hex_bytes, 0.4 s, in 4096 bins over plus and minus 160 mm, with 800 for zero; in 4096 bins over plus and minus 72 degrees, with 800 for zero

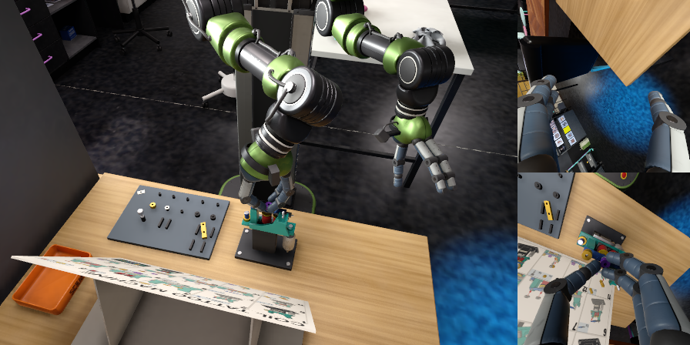R 22 511 410, 5 100 1, 95 -5 31, 3, tips 0 -13 145, 12 12 146, -12 3 144. L 343 525 480, 20 72 -66, -21 69 69, 126, tips 0 75 145, 12 -74 147, -12 -74 147. Base. Camera 1533, 1 72 69, 100 -1 0

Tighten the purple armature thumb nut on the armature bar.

7E78087FE7FC83A38DF058008147FA8007E87FA80081280A800800800800800800000800800800800800800800800800800800800
